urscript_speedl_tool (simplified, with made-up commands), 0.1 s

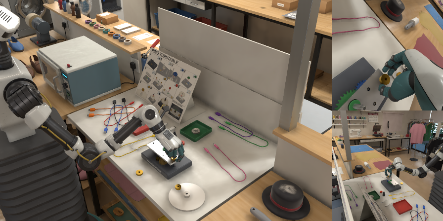R -13 1005 1166, 0 100 2, 83 1 -56, 29, tips 15 25 124, 24 68 125, 6 69 125, -10 40 66, -22 40 59. Camera 1955, -2 55 83, 100 5 0

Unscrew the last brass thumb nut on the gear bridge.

speedl(in_tool([0.000, 0.000, 0.000, 0.00, -0.01, 1.93]), a=5)
rq_move(200)
set_thumb([0.000, 0.000, 0.000])
set_index([0.000, 0.000, 0.000])
set_middle([0.000, 0.000, 0.000])
set_ring([0.000, 0.000, 0.000])
set_little([0.000, 0.000, 0.000])
